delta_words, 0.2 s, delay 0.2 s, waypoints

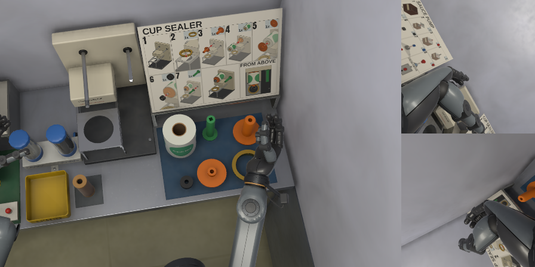R 180 1050 437, -11 -66 74, 50 60 62, 36, tips 17 20 123, 26 71 125, 6 72 124, -13 40 66. L -450 1024 390, 73 -16 66, 66 -9 -75, 96, tips 17 13 122, 29 -106 123, 6 -107 125, -18 -107 121. Base. Camera 2228, 1 93 36, 100 -1 0

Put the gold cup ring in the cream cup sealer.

R right 24 down 52 away 14 tipaway 2 cw 5 tipleft 27 open 1t500501500i500502500m500501500r500500501 L right 0 B500500500
